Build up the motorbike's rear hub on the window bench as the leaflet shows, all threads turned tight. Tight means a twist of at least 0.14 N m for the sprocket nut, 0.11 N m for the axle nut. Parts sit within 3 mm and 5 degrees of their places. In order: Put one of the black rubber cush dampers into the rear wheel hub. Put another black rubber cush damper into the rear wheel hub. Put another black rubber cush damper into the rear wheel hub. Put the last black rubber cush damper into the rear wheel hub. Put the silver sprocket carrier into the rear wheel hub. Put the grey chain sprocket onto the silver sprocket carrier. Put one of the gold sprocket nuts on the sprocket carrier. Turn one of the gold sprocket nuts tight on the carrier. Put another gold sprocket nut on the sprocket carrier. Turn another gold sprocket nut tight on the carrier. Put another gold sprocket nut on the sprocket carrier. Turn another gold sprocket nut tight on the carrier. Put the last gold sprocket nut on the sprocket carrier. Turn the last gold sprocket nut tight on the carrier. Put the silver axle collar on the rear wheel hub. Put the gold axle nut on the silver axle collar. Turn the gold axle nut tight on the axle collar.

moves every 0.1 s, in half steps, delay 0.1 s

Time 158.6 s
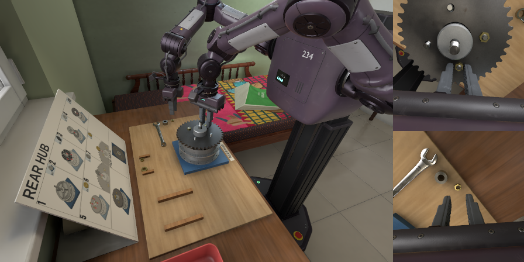C538 R472622444500600500524500597024e510524501 L507608401501600500420500561022e545505344

hold
hold
L502500500500490500500
L502500500500456500500
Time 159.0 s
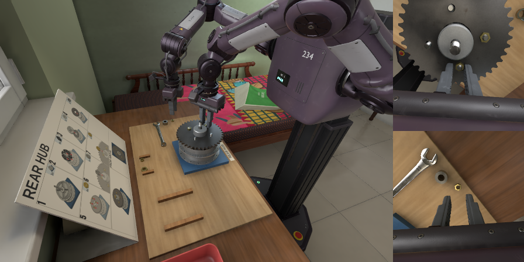C538 R472622444500600500524500597024e510524501 L507608401501600500419501558018e545505344

L500500500500422500500e489520493
L498498498500408500500
L500498496498408500500
L500500498498408500500
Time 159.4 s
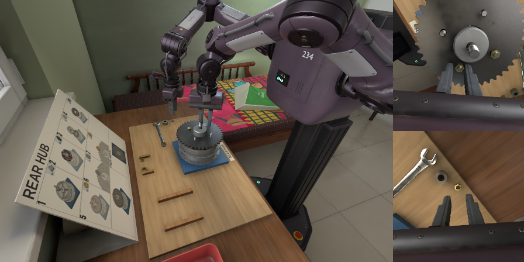C538 R472622444500600500524500597024e510524501 L506608401501600500400501497018e543510341

L500500498500416502488
L500498498500450502500e494512499
L502498498500484500500
hold
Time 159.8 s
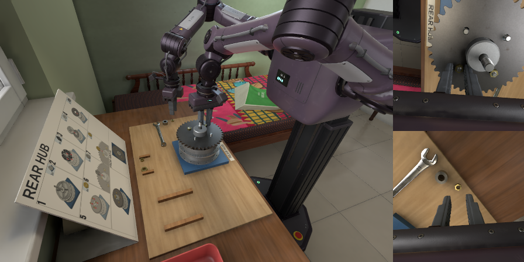C538 R472622444500600500524500597024e510524501 L505608401500600500409500458017e541513340

hold
L504500500
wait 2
L506500499500516500500
L506500499500532500500
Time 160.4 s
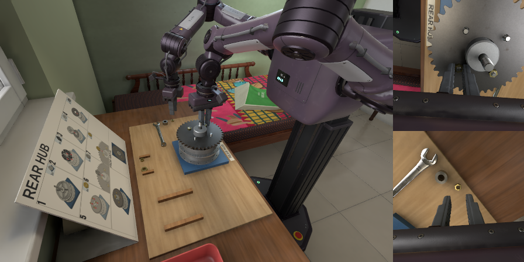C538 R472622444500600500524500597024e510524501 L505608401500600500408500460012e542512340

L506500499500538500500
L504500501500540500500
L504500501500540500500
L506500499502540500500e505488507
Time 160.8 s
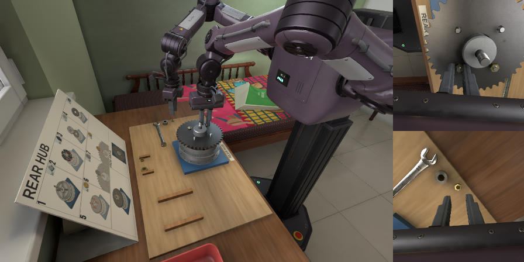C538 R472622444500600500524500597024e510524501 L506608401500600500401500487013e542511341

L506500499502540500500
L506500499500540500500
L506500499500538500500
L506500497500536500500
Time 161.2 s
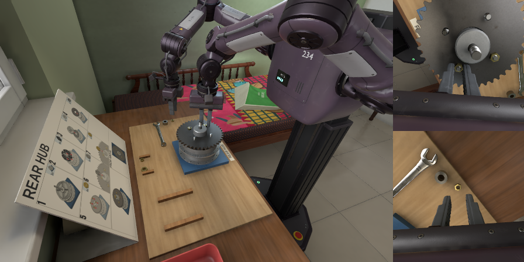C538 R472622444500600500524500597024e510524501 L506608401500600500401500517014e544508342

L506500497500522500500
L504500500500508500500
hold
hold
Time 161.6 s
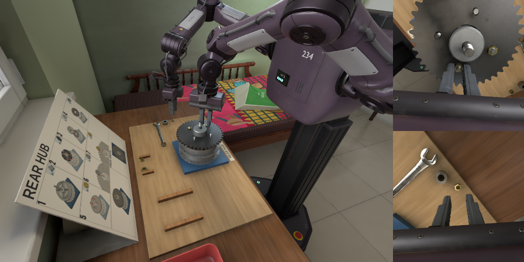C538 R472622444500600500524500597024e510524501 L506608401500600500405500530014e544507342

R502520500500502500500e491518495 L504498500500498500510
R500540500500504500500e485534494 L504498500500498500505
R500546500e485532492
R502538498e489526495
